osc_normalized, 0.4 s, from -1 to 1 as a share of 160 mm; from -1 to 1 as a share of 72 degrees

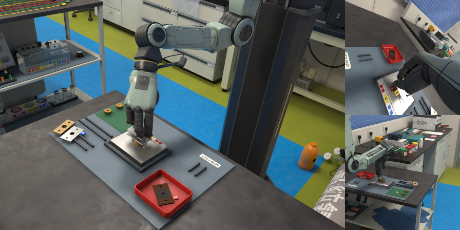R 577 33 91, 0 0 -100, 79 61 0, 3, tips 19 45 148, 31 67 150, 8 66 150, -13 51 70. Base. Camera 1066 584 641, -61 -57 -56, -71 70 8

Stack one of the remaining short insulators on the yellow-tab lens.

[0.001, 0.001, -0.008, 0.000, 0.000, 0.000, 0.95, -0.006, -0.049, 0.013, 0.005, 0.035, 0.012, 0.002, 0.029, 0.010, 0.000, 0.000, 0.000, 0.000, 0.000, 0.000]
